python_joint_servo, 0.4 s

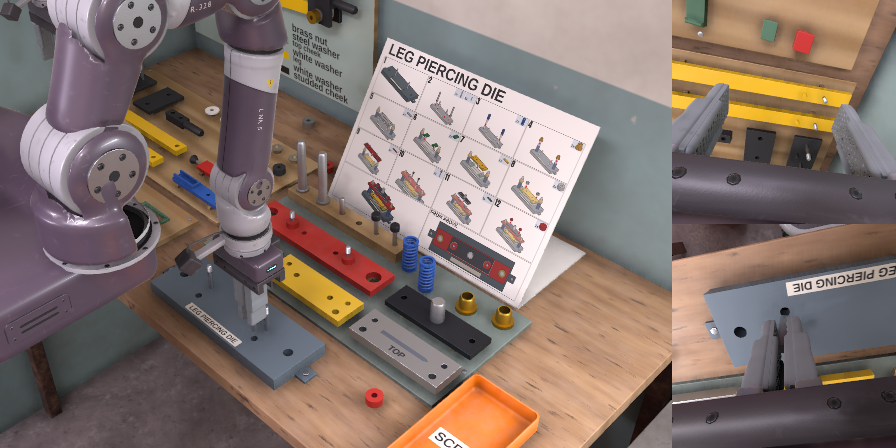R joints 1 21 59 111 0 -11 -1, 262 -191 70, -1 0 -100, 0 100 0, 9. L joints 43 45 16 81 0 37 -43, 399 503 162, 0 0 -100, 0 100 0, 94. Torso joints 809. Base. Camera -303 -929 934, 56 56 -61, 71 -71 0
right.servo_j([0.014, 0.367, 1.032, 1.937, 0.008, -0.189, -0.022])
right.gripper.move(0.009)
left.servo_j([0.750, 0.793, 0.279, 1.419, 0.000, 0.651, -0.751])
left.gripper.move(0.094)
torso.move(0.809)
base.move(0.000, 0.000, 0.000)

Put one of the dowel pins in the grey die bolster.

right.servo_j([0.016, 0.376, 1.038, 1.928, 0.008, -0.199, -0.024])
right.gripper.move(0.000)
